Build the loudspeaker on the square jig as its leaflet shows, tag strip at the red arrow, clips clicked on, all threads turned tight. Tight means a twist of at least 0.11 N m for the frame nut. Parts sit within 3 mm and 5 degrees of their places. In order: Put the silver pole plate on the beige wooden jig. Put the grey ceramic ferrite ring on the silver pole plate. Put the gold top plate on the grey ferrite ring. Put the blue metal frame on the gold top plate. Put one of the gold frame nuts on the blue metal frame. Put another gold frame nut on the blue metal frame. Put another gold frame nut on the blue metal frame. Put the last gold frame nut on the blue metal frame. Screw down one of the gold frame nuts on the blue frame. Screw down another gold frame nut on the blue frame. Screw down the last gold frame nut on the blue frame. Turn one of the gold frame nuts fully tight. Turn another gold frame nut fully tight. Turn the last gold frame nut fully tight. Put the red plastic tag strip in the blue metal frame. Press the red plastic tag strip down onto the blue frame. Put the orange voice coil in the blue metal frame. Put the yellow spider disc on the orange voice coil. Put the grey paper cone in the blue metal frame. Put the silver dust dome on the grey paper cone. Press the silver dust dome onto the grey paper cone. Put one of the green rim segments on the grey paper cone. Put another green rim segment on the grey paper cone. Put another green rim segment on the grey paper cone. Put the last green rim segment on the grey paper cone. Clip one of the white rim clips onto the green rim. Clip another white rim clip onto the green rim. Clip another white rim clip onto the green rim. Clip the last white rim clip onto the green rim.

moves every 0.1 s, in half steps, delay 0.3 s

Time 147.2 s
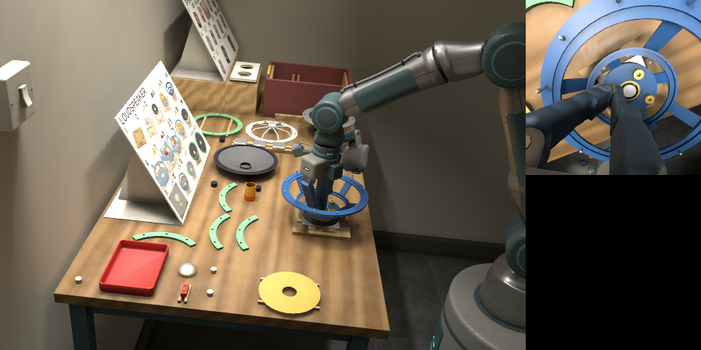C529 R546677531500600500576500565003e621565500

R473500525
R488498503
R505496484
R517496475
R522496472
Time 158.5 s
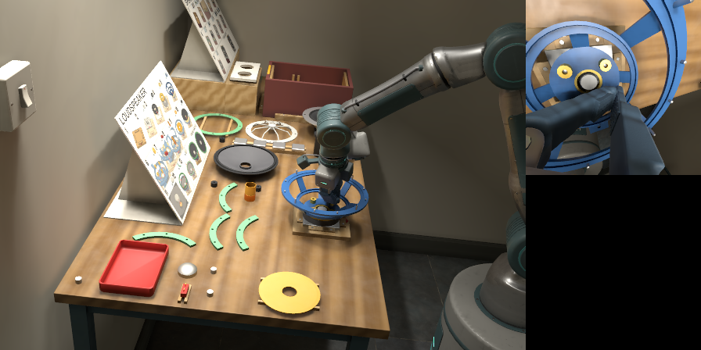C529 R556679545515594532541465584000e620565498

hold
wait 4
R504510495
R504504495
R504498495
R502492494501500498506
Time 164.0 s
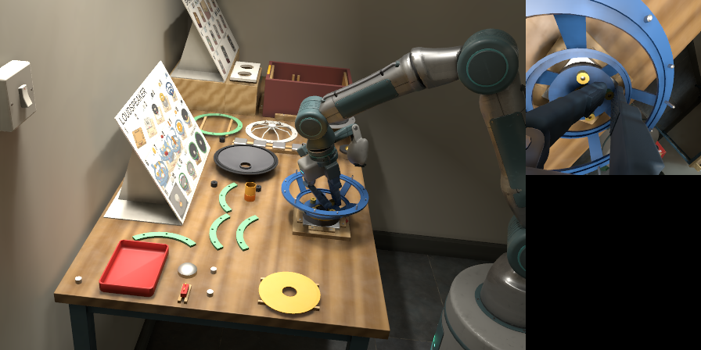C529 R557678543533594512588465533013e611570503

R494512495502538501500
R494512495500538503500
R492512497500534503500
R492512497502522501500
hold
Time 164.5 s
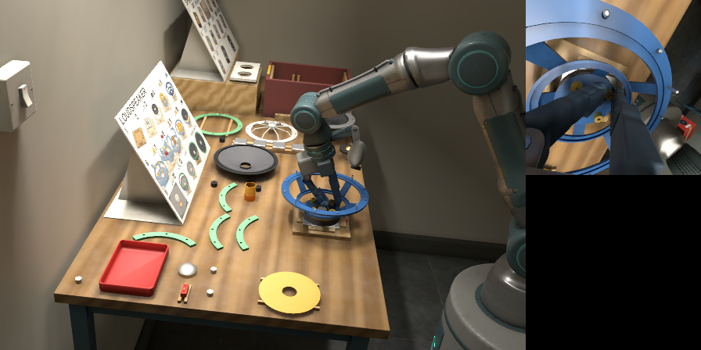C529 R558679542536593500593464501013e609572507

hold
R497506498499502502510
R501502498500502503504
R502502497
hold
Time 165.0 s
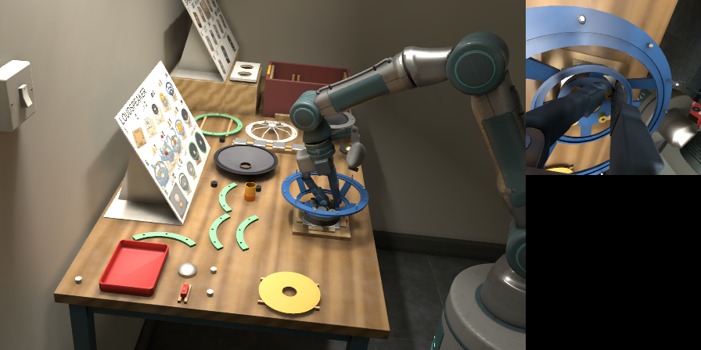C529 R558679542535593496593464489013e608572508

hold
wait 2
R501498498
R500492497
R498484499
R496476495
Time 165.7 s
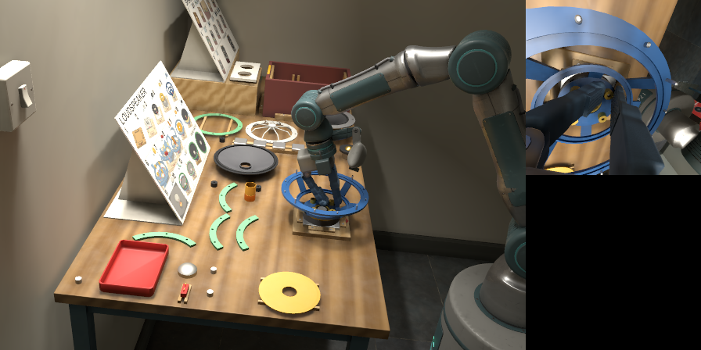C529 R558678542534594496593466488015e610572508

R493472479498502499500
R490472461500504500500
R492480448500506500500
R495490445500506500500
R497496465
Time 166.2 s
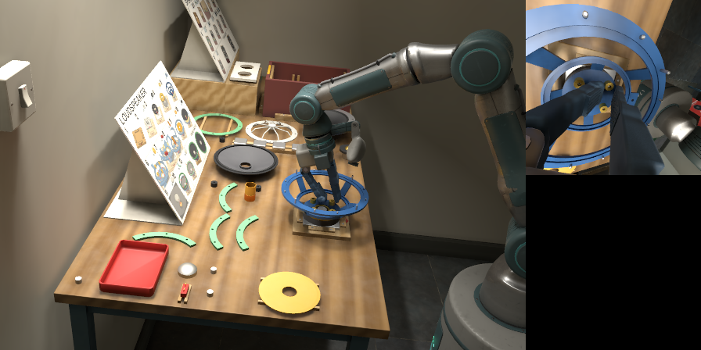C529 R556674539535594495593465487017e611571506

hold
hold
hold
R503498500
hold
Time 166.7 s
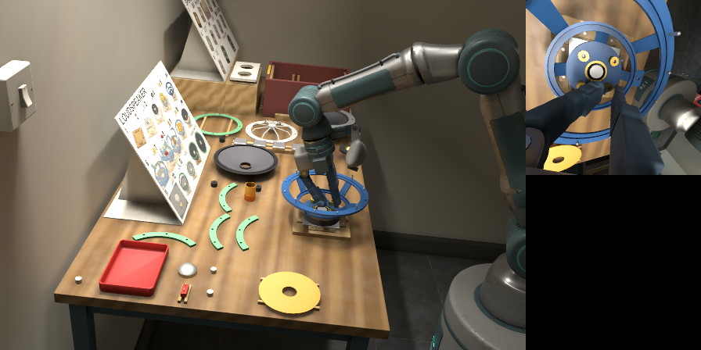C529 R555672530534594495592465484017e612569502

hold
R503498500
hold
R503498500
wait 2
R508510499
R511522499
R508520499
R506514499
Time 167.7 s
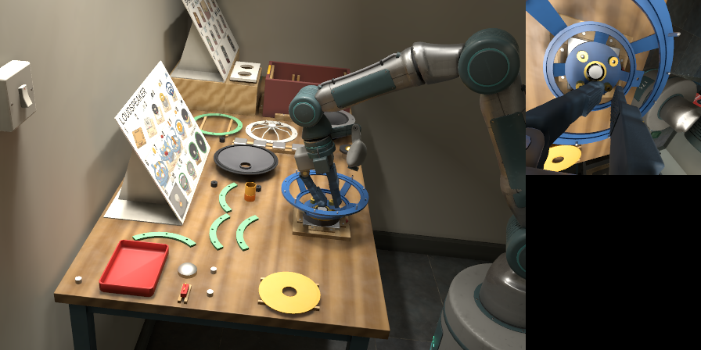C529 R555672530534594494592465484017e612569502

R507510498
R507510498
R506508499
R504506498
R503502500
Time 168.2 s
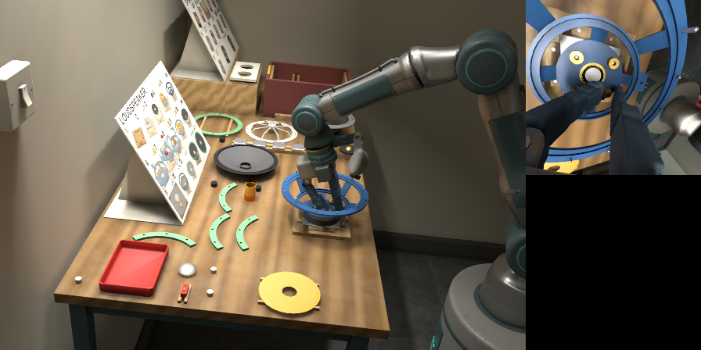C529 R557677530534594494592465484017e611570503

R503502500498500499484
R497506500
R494510501
R494508501500500500500
hold
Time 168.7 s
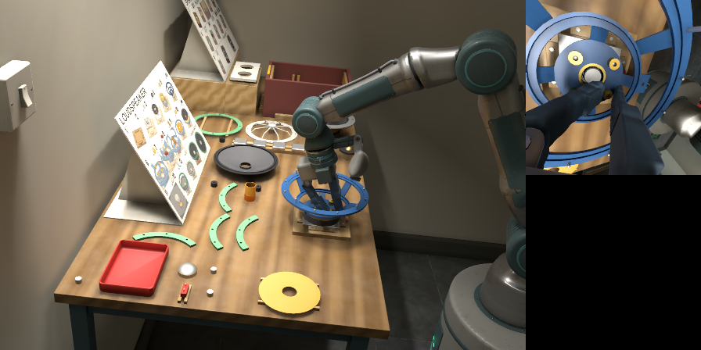C529 R557678530534594494592465485016e611570503

hold
R496510499502516501500
R496510499502532501500
R496510499500538503500
R496510499500536503500
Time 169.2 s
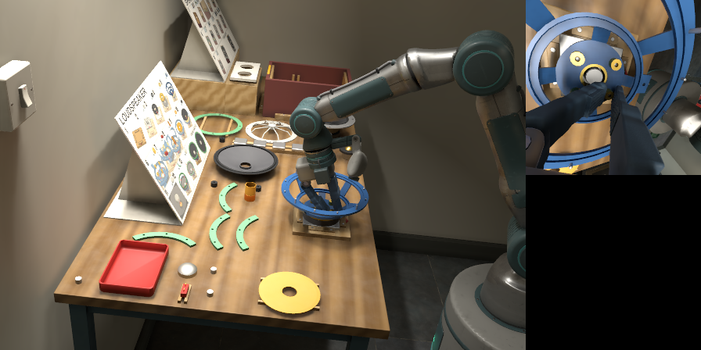C529 R557678530535593493592464483013e610571504

R496510499502536501500
R496510499502538501500
R496510499502538501500
R496510499502538501500
R496510499502538501500
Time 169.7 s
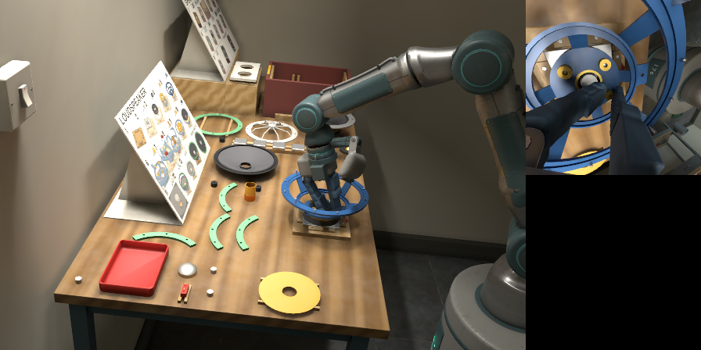C529 R556678529531593482581464454013e610571506

R496510499502538501500
R496510499500538500500
R497512500500538500500
R497512500502538501500
R497512500503538500500
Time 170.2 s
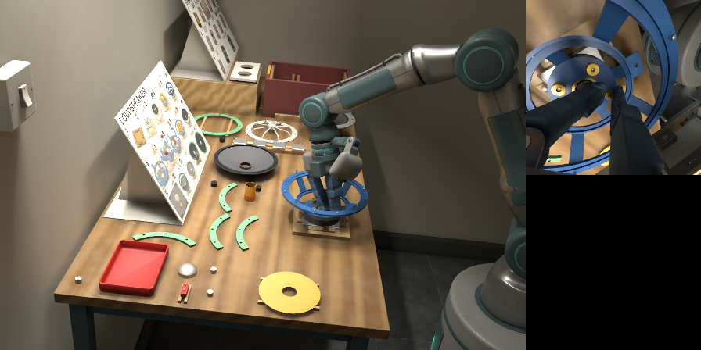C529 R556678529523593472560464429013e613570508

R497512500501538498500
R497512500500538500500
R497512500502538501500
R497512500503538500500
R499512502501538498500
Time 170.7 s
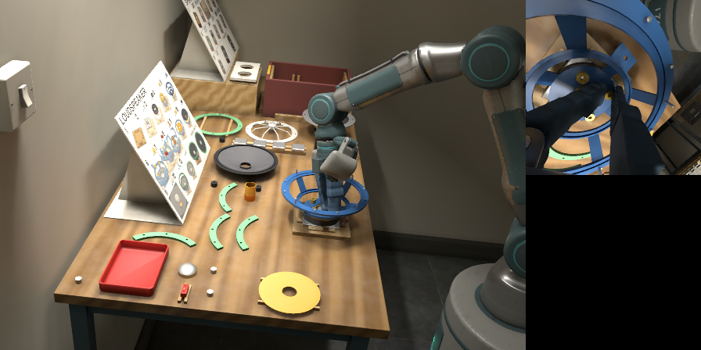C529 R555678529512593466532464412013e616569509

R499512502500536500500
R499512502500524500500
hold
hold
R501506498500502500510
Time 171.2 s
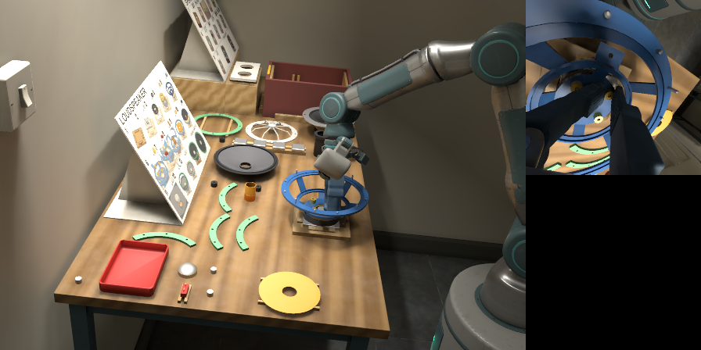C529 R554678528500593464503464407013e620567508

R502502497500500500504
R502500497
hold
hold
hold
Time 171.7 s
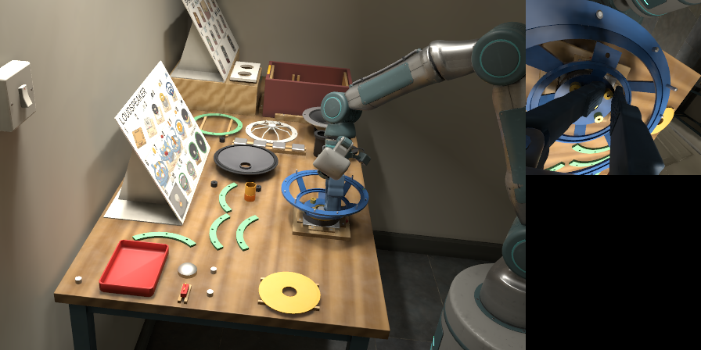C529 R554678528500593464501464407015e621567508

hold
R503498500
R503490500
R503482502
R502474504500496500500
R501472506502476501500
R502476504502452501500
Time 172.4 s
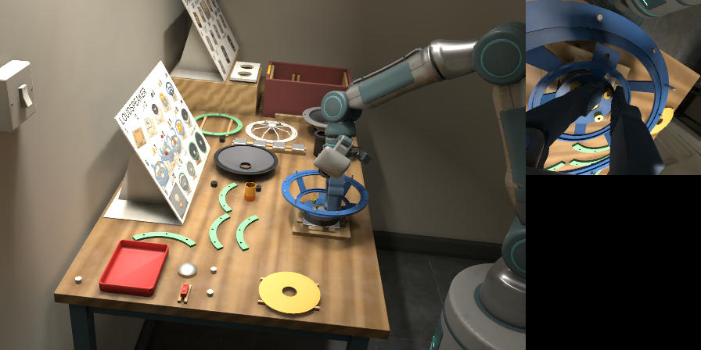C529 R554677528500593464501464407017e621566508

R503486502500434500500
R504494501498426499500
R506498499498422499500
R504498501500420500500
R503496500502420501500
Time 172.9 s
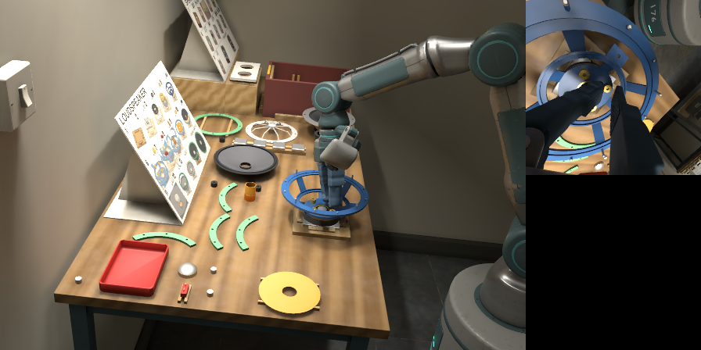C529 R555672530513594467537465414017e619567507

R503496500500422500500
R503496502500424500500
R502498504500432500500
R502498501500458500500
hold
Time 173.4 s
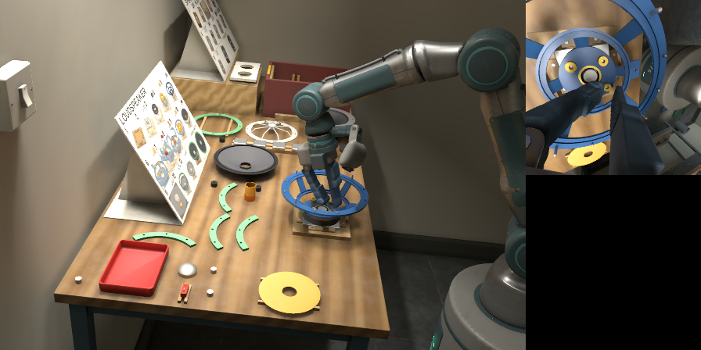C529 R555672530531594485585465461017e613569505

hold
R507510501
R511522499502500501500
R508522499
R506514499
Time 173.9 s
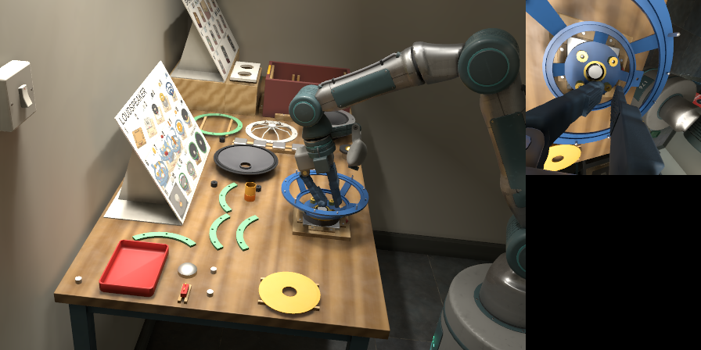C529 R555672531534594494592465485017e612569503

R506510499
R506508499
R506508499
R504508498
hold
